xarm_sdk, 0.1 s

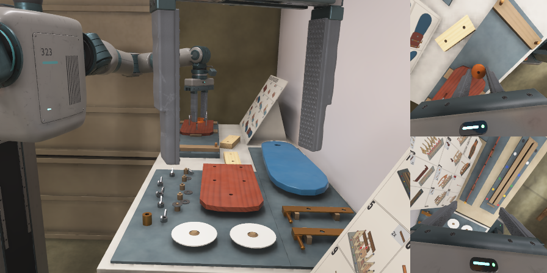R 619 -471 283, 0 0 -100, -86 -50 0, 128. L 358 585 95, 0 -1 -100, -54 -84 1, 41. Base. Camera 636 -765 360, -18 95 -24, 98 19 2
right.set_servo_cartesian([618.5, -471.3, 283.4, -180.0, 0.0, -59.8])
right.set_gripper_position(850)
left.set_servo_cartesian([357.6, 585.0, 95.1, 179.5, -0.4, -32.6])
left.set_gripper_position(271)
base.move(0.0, 0.0, 0.0)

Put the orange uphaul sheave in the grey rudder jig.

right.set_servo_cartesian([618.5, -471.5, 283.4, -180.0, 0.0, -59.8])
left.set_servo_cartesian([345.6, 665.5, 98.1, 179.9, 0.0, -32.3])
left.set_gripper_position(204)
base.move(0.0, -0.1, 0.0)
